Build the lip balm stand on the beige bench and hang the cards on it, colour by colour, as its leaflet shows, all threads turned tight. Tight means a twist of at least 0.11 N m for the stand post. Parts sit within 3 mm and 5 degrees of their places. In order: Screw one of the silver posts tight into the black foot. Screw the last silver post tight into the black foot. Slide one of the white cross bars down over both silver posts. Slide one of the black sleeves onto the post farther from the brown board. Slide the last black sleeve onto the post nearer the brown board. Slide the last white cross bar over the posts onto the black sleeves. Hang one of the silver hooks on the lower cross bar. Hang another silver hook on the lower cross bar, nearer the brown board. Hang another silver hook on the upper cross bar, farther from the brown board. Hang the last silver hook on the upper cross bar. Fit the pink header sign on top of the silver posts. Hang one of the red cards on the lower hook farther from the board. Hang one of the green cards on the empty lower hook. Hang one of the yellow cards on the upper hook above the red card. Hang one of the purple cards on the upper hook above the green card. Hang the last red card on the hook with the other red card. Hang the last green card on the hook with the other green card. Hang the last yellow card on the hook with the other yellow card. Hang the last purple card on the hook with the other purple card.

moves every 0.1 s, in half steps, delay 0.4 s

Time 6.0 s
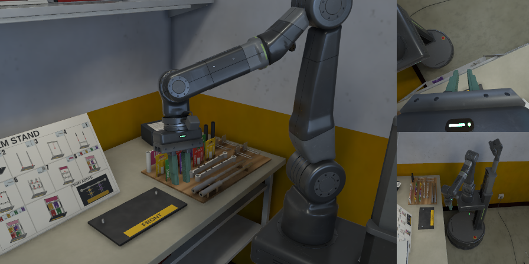C522 R496616448507596475414493449020e572512465

R533538585486530496500
R531538585488530496500
R531538583488530496500
R531538583488530498500
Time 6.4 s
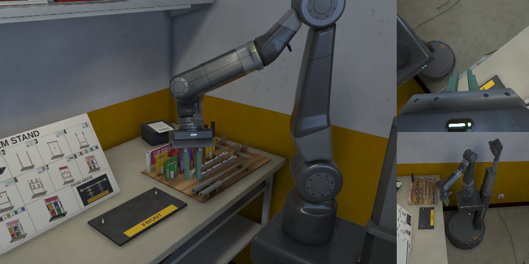C522 R503624467504592461404492471020e570512469

R531540585488532500500
R529540585488532500500
R529540585488532500500
R529540585490532500500
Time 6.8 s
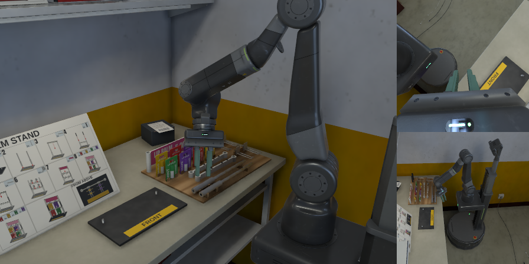C522 R510633486497587451400494495020e563514476

R529540587490532500500
R529540585490532500500
R527540585490532502500
R527540585490530502500
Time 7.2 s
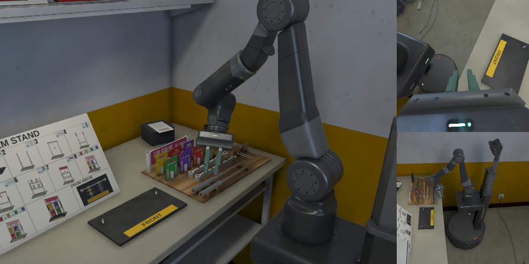C522 R516642505484581444402495520020e556518492

R527540581490530502500
R524538575492530504500
R520530561494524502500
R515520542496516502500
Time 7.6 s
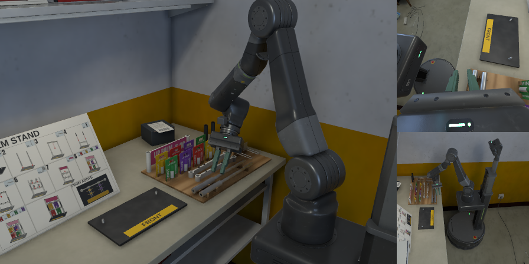C522 R522651524469576443410497544020e555525511

R507512522498510500500
R504504510
R502500502
R500500498500500500500
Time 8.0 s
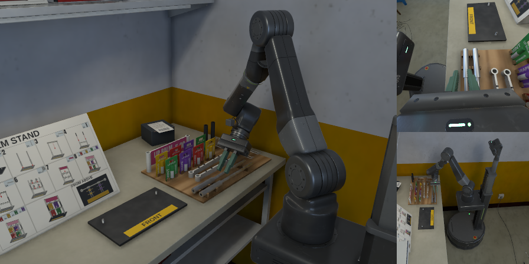C522 R528659541456571446422500562020e558534528

hold
hold
hold
hold
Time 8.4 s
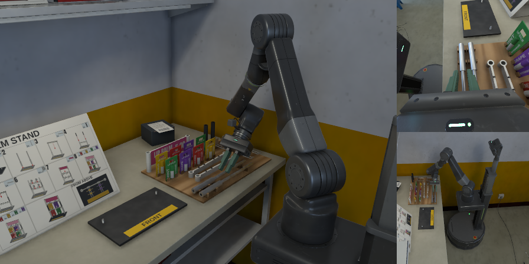C522 R529661545454571447425500566020e559536532

R500498496
R500498494
R500498494
hold
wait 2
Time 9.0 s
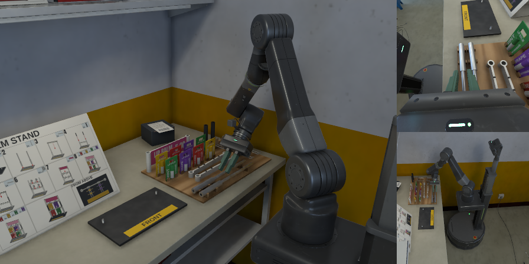C522 R528661544454571447425500566020e559536532

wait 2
R500510498
R502524498
R502536500
R502542500
R502538500
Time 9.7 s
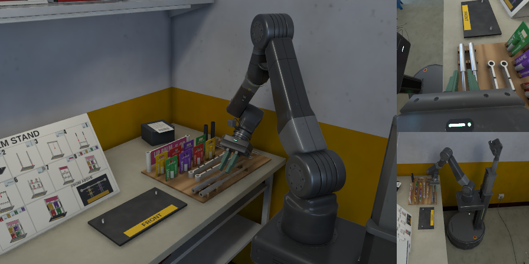C522 R528661544454571447425500566020e559536531

R502528498
R500514498
hold
hold
